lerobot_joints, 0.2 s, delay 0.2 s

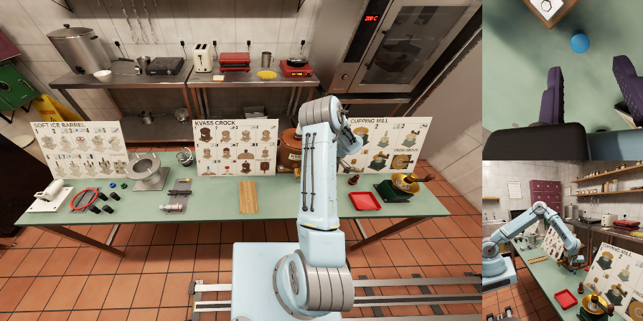R joints 2 54 -44 100 45 68 -158, 545 -221 74, 13 23 -97, 87 -49 0, 45. Torso joints 537. Base. Head 0 49. Camera 18 185 722, 66 0 -75, 0 -100 0
{"j1.pos": 1.5, "j2.pos": 54.4, "j3.pos": -43.9, "j4.pos": 100.2, "j5.pos": 45.4, "j6.pos": 67.8, "j7.pos": -157.7, "grip.pos": 62, "t1.pos": 536.9, "forward.pos": 0.0, "left.pos": 0.0, "turn_left.pos": 0.0, "pan.pos": 0.1, "tilt.pos": 48.8}

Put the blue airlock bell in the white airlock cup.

{"j1.pos": 1.7, "j2.pos": 57.5, "j3.pos": -42.0, "j4.pos": 98.5, "j5.pos": 48.4, "j6.pos": 65.8, "j7.pos": -157.0, "grip.pos": 46, "t1.pos": 536.9, "forward.pos": 0.0, "left.pos": -0.1, "turn_left.pos": 0.0, "pan.pos": 0.1, "tilt.pos": 48.8}
